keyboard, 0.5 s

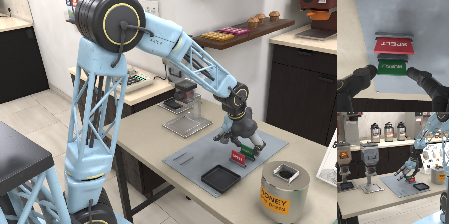R 250 645 908, 29 92 25, -65 0 76, 57, tips 0 -43 176, 30 122 160, 0 37 178, -30 124 157. Base. Camera 697, -3 47 88, 100 6 0

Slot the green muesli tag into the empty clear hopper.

> x19 thumb 0 7 -1 index 0 -8 7 middle 0 -12 -3 ring 0 -7 6
